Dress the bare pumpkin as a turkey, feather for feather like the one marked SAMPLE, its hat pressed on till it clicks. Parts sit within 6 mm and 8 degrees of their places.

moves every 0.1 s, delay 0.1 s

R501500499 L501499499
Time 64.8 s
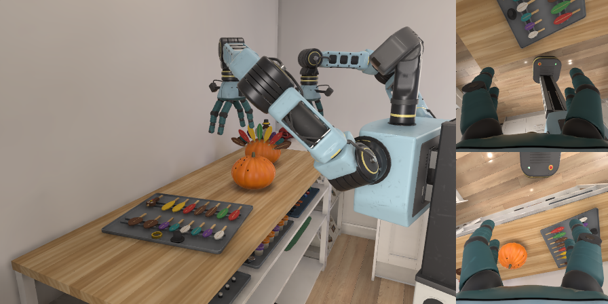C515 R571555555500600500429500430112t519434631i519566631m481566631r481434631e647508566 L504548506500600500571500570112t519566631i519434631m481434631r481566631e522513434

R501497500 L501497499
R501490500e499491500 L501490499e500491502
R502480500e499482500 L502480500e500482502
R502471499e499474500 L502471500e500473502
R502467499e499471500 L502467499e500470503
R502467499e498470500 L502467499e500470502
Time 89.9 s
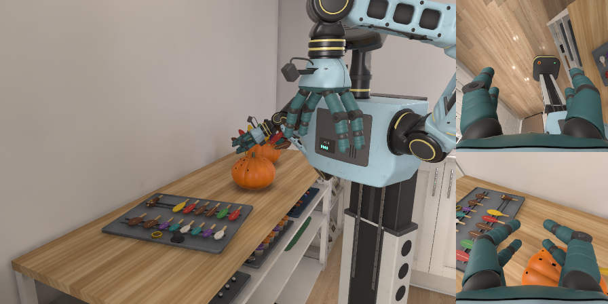C515 R508595627417555498497498600033t519475631i519525631m481526631r481474631e597599575 L542534400500600500447500585112t519566631i519434631m481434631r481566631e616499401

R448531438515465469500
R450533437516465470500
R452535436517464472500
R454536434519464474500
R457537433520463475500
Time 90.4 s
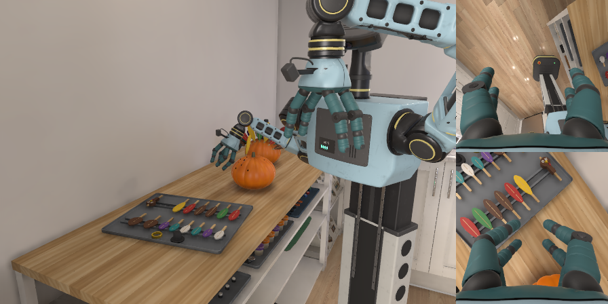C515 R488608603452586481450490586033t519475631i519525631m481526631r481474631e584590598 L542534400500600500447500585112t519566631i519434631m481434631r481566631e616499401

R462537433521464477500
R468536436520465478500
R476533446518470482500
R483529457514475485500
R490525471510482490500
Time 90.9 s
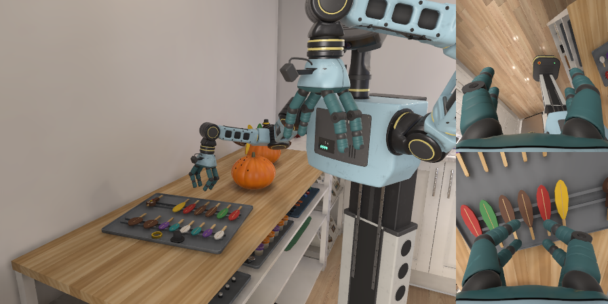C515 R474623577489599492414494551033t519475631i519525631m481526631r481474631e550578611 L542534400500600500447500585112t519566631i519434631m481434631r481566631e616499401

R495521482506488493500
R498515491503493496500
hold
hold
hold
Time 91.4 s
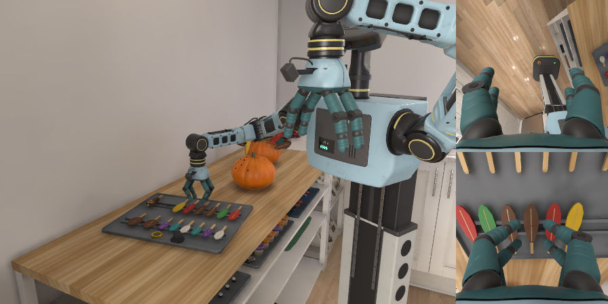C515 R471631570500600500406500535033t519475631i519525631m481526631r481474631e536571610 L542534400500600500447500585112t519566631i519434631m481434631r481566631e616499401

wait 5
R501499499
hold
hold
hold
R502506500
R502514500
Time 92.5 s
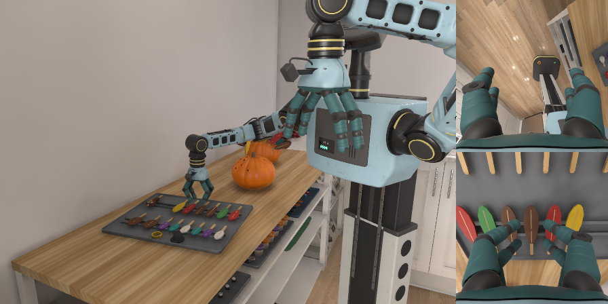C515 R471631569500600500406500534033t519475631i519525631m481526631r481474631e536571610 L542534400500600500447500585112t519566631i519434631m481434631r481566631e616499401

R502521500
R501524499
R501523499
R501520500
R502514500
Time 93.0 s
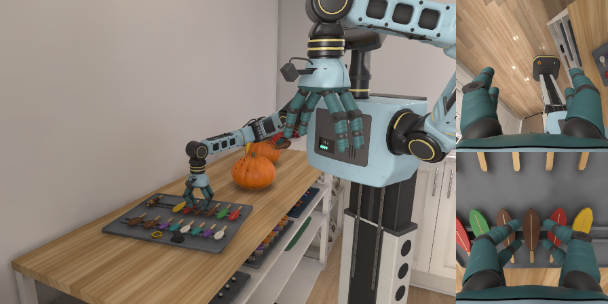C515 R471638569500600500406500534033t519475631i519525631m481526631r481474631e535572609 L542534400500600500447500585112t519566631i519434631m481434631r481566631e616499401

R502510500
hold
R501503500
R501501500
hold
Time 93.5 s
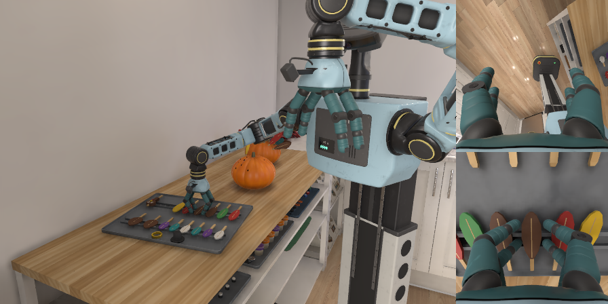C515 R471643569500600500406500534033t519475631i519525631m481526631r481474631e535573609 L542534400500600500447500585112t519566631i519434631m481434631r481566631e616499401

hold
Rt500504500i500496500m500496500r500505500
hold
Rt500504500m500496500
Rt500504500i500496500m500496500r500505500
Rt500504499i500494498m500494498r500507498
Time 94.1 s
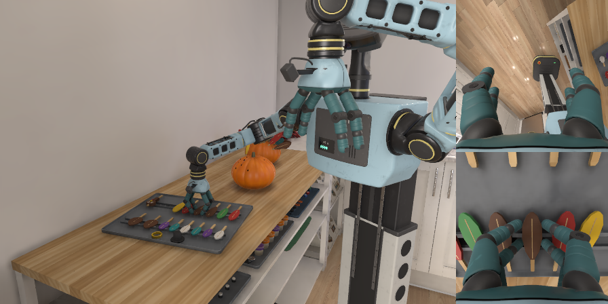C515 R471643569500600500406500534028t519479631i519522631m481523631r481478631e535573609 L542534400500600500447500585112t519566631i519434631m481434631r481566631e616499401

Rt500511496i500482493m500481493r500519493
Rt500518492i500471487m500471487r500529486
Rt500519492i500470486m500469486r500530485
R501498500
R501495500t499510497i500481493m500477491r500523491
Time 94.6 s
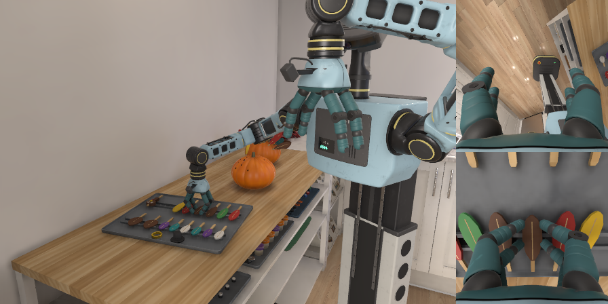C515 R471643569500600500406500534020t519482629i519519630m481521630r481480630e535573609 L542534400500600500447500585112t519566631i519434631m481434631r481566631e616499401

R501490500i500482493r500522491
R502486500e501495503
R502483500e501495503
R502481500e501495503
R501483500e500496502
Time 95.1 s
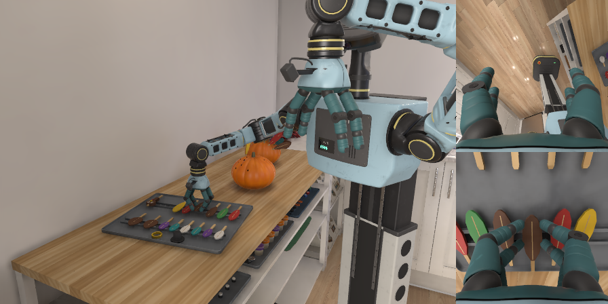C515 R471639569500600500406500534021t519482630i519519630m481522630r481479631e535572609 L542534400500600500447500585112t519566631i519434631m481434631r481566631e616499401

hold
hold
hold
hold
R506487506497506501500
R512474514493512502500
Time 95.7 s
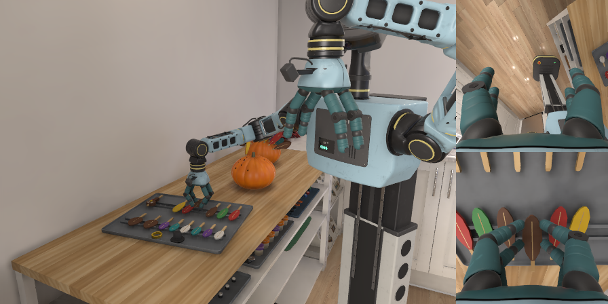C515 R471636569500600500406500534021t519482630i519519630m481522630r481479631e535571610 L542534400500600500447500585112t519566631i519434631m481434631r481566631e616499401

R524461528487520503500
R534454541482526503500t500512496i500479491m500474489r500525489
R544452553479531503500t500514494i500476489m500471487r500528486
R549453560477533504500t500516493i500473487m500469485r500531484e577525487
R553456563477534505500
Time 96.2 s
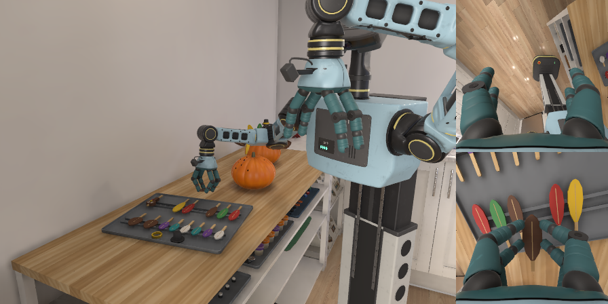C515 R479622579494598483417505556020t519482630i519519630m481521630r481480631e555580610 L542534400500600500447500585112t519566631i519434631m481434631r481566631e616499401

R555458565477535506500t499515494
R556460565477535508500
R557462565477536509500
R558465566478536511500
R558468566478537512500
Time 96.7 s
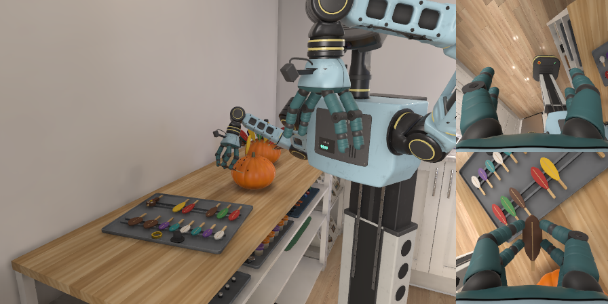C515 R499605603471587460450521584020t519483629i519519630m481521630r481480630e580588602 L542534400500600500447500585112t519566631i519434631m481434631r481566631e616499401

R558471567478538514500
R558473568478539516500
R557477569477540518500
R556480570477541520500
R554485572477542521500
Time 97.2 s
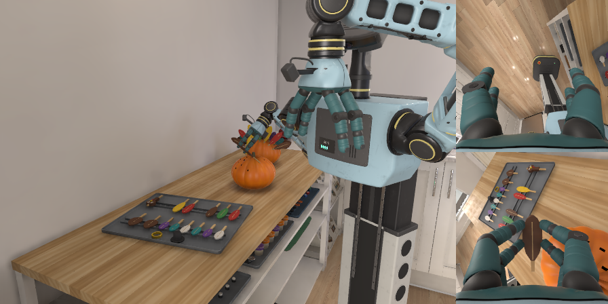C515 R519593630435565461489543590020t519483629i519519630m481521630r481480630e591591593 L542534400500600500447500585112t519566631i519434631m481434631r481566631e616499401

R552490574478542523500
R549497576479542524500
R545503577479542525500
R539512578481541526500
R533521578483540525500
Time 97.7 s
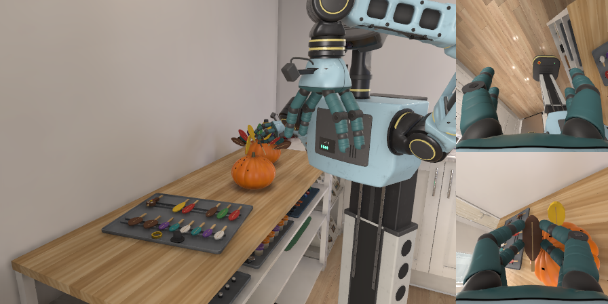C515 R538588659406532490517569571020t519483629i519519630m481521630r481480630e593591591 L543534400500600500447500585112t519566631i519434631m481434631r481566631e616499401

R523530575485537523500e483502510
R514538570487534520500e481500513
R503542558489528515500
R494542545491523511500
R487536529493516508500
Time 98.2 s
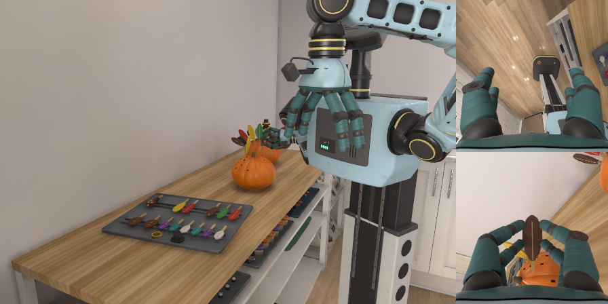C515 R546598688405505531519587545020t519483629i519519630m481521630r481480630e586591596 L542534400500600500447500585112t519566631i519434631m481434631r481566631e616499401

R484528516494511505500
R487517507
hold
Rt500509498i500481493m500476490r500523490
Rt500508498i500482493m500477490
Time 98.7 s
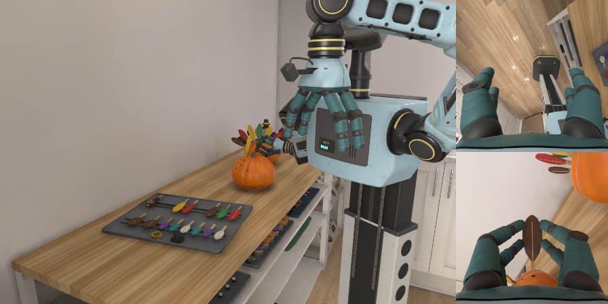C515 R542608696410501544519591536020t519483629i519519630m481521630r481480630e580593598 L542534400500600500447500585112t519566631i519434631m481434631r481566631e616499401

hold
Rr500523490
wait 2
R500500499
R499501497500500501500
R498502496
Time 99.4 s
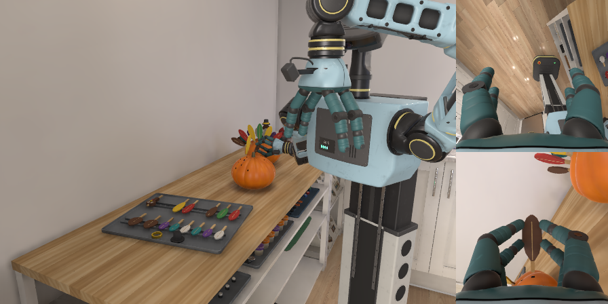C515 R542609696411501545519592536021t519482630i519519630m481521630r481479631e580593597 L542534400500600500447500585112t519566631i519434631m481434631r481566631e616499401

R498502494
R498503493
R498503493
R497503493
R497502493
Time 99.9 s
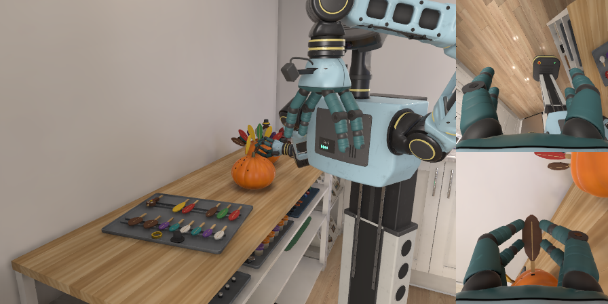C515 R541610694411501545518592535021t519482630i519519630m481521630r481479631e580595595 L542534400500600500447500585112t519566631i519434631m481434631r481566631e616499401

R497503493
R497503493
R497503493
R497503493
R497503493
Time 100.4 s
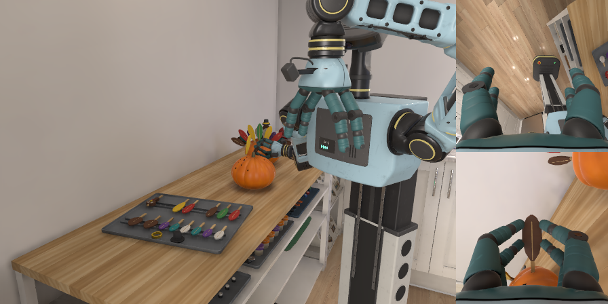C515 R539611691411500545518592535021t519482630i519518630m481521630r481479631e579598592 L542534400500600500447500585112t519566631i519434631m481434631r481566631e616499401

R497503493
R497502493
R497502493
R497502493
R497503493
